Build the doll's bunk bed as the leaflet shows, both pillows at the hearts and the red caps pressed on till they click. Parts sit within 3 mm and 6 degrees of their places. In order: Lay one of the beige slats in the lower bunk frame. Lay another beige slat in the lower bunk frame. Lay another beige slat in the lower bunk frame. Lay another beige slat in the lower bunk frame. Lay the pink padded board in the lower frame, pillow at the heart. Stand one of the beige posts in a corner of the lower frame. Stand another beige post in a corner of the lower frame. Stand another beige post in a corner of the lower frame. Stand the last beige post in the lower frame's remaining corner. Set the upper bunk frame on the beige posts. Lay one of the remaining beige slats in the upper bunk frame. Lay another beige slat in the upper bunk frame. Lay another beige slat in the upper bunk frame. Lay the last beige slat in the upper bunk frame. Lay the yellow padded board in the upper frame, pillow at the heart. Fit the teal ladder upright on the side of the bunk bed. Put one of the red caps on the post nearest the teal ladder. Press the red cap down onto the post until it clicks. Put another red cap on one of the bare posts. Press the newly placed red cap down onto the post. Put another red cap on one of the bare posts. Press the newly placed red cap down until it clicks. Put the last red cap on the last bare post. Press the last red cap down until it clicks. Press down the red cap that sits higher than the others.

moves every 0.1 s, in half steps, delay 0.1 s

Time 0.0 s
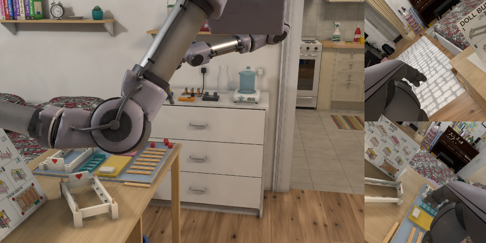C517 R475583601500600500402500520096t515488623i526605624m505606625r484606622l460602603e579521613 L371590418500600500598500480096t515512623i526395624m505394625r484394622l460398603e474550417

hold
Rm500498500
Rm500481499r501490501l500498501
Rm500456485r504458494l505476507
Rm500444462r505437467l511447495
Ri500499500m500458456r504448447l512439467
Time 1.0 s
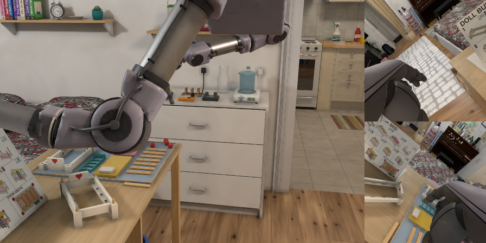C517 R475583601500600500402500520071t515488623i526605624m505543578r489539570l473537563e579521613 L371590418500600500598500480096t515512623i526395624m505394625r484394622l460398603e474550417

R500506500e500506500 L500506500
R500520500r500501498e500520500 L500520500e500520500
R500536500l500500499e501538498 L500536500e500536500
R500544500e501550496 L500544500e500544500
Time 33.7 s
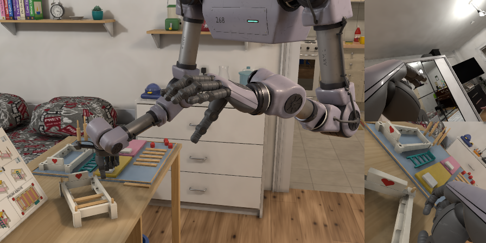C517 R431650590504600493497507600015t515525608i523568610m505543574r489540566l473537559e501573602 L501549430422554469542583538096t515512623i526395624m505394625r484394622l460398603e603573507

R542506595504520501500
R544510596503520499500
R542514595503520499500
R540516592504518501500
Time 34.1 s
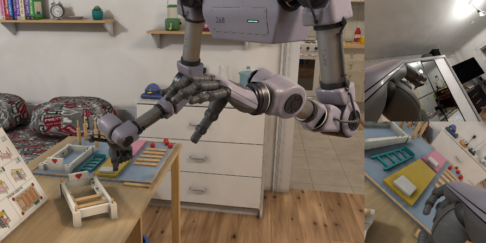C517 R439651608502600495510504599015t515525608i523568610m505543574r489540566l473537559e505571614 L501549430422554469542583538096t515512623i526395624m505394625r484394622l460398603e603573507

R542518593504518501500
R541520590503518499500
R540520592503520499500
R539522589504518501500
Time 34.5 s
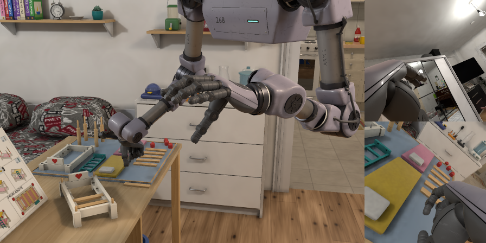C517 R447655627501600497523502597015t515525608i523568610m505543574r489540566l473537559e507565627 L501549430422554469542583538096t515512623i526395624m505394625r484394622l460398603e602573507

R539520586504518501500
R538520583504516501500
R530516570502514501500
R523512549502510501500
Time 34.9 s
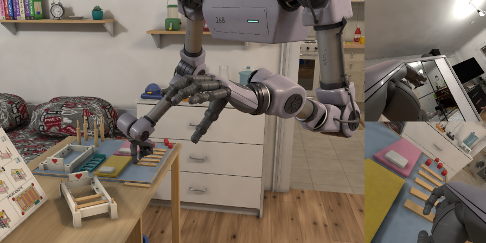C517 R455659645501600500536500593015t515525608i523568610m505543574r489540566l473537559e508560636 L501549430422554469542583538096t515512623i526395624m505394625r484394622l460398603e602573507

R513506528
R503502509500502500500
R500500500
hold
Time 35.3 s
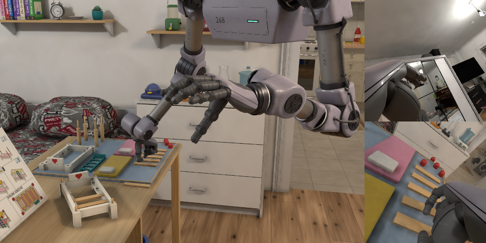C517 R458661652500600500540500591015t515525608i523568610m505543574r489540566l473537559e508559638 L501549430422554469542583538096t515512623i526395624m505394625r484394622l460398603e602573507

hold
hold
R500516500501502498500
R501530498
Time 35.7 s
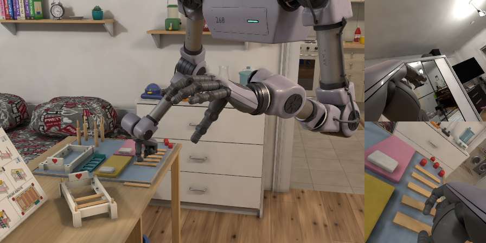C517 R458661652500600500540499591015t515525608i523568610m505543574r489540566l473537559e508559638 L501549430422554469542583538096t515512623i526395624m505394625r484394622l460398603e602573507

R500530493
R498518492502500501500
R497508493
R497506493
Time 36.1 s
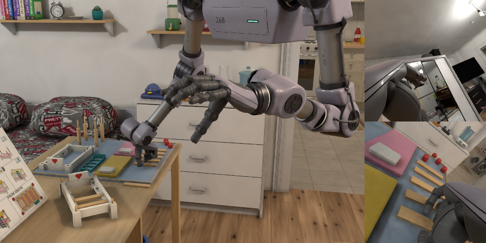C517 R458666651501600501541498591015t515525608i523568610m505543574r489540566l473537559e506562633 L501549430422554469542583538096t515512623i526395624m505394625r484394622l460398603e602573507

R499508494
R499508497
R499506497
hold
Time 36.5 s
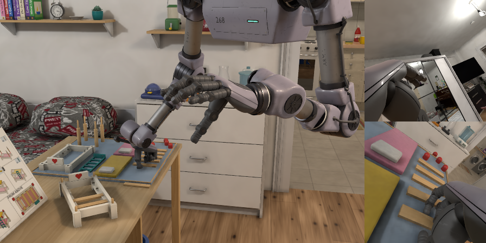C517 R457668650501600502541498591015t515526608i523568610m505543574r489540566l473537559e506564630 L501549430422554469542583538096t515512623i526395624m505394625r484394622l460398603e602573507

hold
Rt500501501i500499500
Rt500504500i499495500
hold
Ri499495500
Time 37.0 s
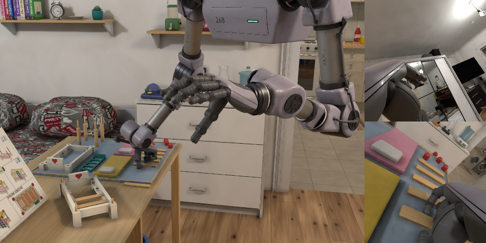C517 R457668650500600502541498591013t515526608i523566609m505543574r489540566l473537559e506564630 L501549430422554469542583538096t515512623i526395624m505394625r484394622l460398603e602573507

Rt500502501i499496501
Ri499496501
Rt500498500i500500501
Rt501500499i500498498m500500499r500500499l500500499
Rt501502499i500497498m500500497r500500497l500500497
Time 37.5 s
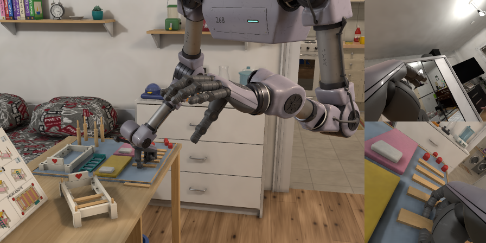C517 R457668650501600502541498591009t515528608i522561609m505543574r489540566l473537559e506564630 L501549430422554469542583538096t515512623i526395624m505394625r484394622l460398603e602573507

Ri500498498
Rt501504500i500497499m500500497r500500497
Ri500496499m500500497r500500497l500500498
R500500500t500504500m500500497l500500498
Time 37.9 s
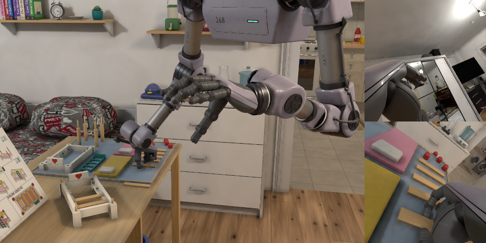C517 R457668650501600501541498591007t516530607i522560609m505543570r489540562l473537556e506564630 L501549430422554469542583538096t515512623i526395624m505394625r484394622l460398603e602573507

Rm500500497r500500497l500500498
R500492500m500500497r500501497l500501498
R500480500m500500497
R496466495498498499500
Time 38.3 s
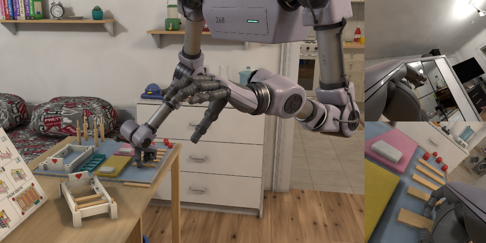C517 R457666650500600501541498591007t515530608i522560609m505543566r488541558l473538554e506563632 L501549430422554469542583538096t515512623i526395624m505394625r484394622l460398603e602573507

R491456484498496499500m500501498r500501499l500501499
R476452457495490497500
R461454433492484494500
R448454415490480493500
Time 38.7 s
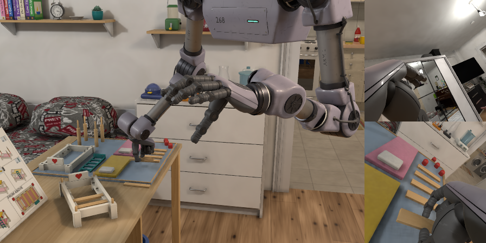C517 R454658644502600499537500593008t515530608i522560609m505544565r488542558l473539553e507560636 L501549430422554469542583538096t515512623i526395624m505394625r484394622l460398603e602573507

R447454414490480493500
R449454413490480493500
R449454413490480493500
R448456412490480493500
